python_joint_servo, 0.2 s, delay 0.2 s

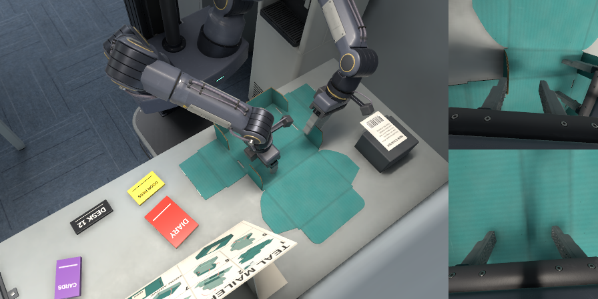R joints 0 50 24 79 -30 61 -57, 545 -49 776, 0 21 -98, 100 1 0, 88. L joints 1 44 15 69 -10 69 15, 577 103 851, 0 -36 -93, 2 -93 36, 50. Torso joints 358. Base. Camera 856 -425 1689, -39 29 -88, 59 81 1
right.servo_j([-0.005, 0.871, 0.424, 1.371, -0.529, 1.056, -0.997])
right.gripper.move(0.088)
left.servo_j([0.016, 0.761, 0.268, 1.196, -0.177, 1.200, 0.259])
left.gripper.move(0.050)
torso.move(0.358)
base.move(0.000, 0.000, 0.000)

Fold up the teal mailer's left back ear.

right.servo_j([-0.002, 0.877, 0.420, 1.386, -0.534, 1.036, -0.992])
left.servo_j([-0.017, 0.841, 0.282, 1.227, -0.146, 1.076, 0.290])
torso.move(0.357)
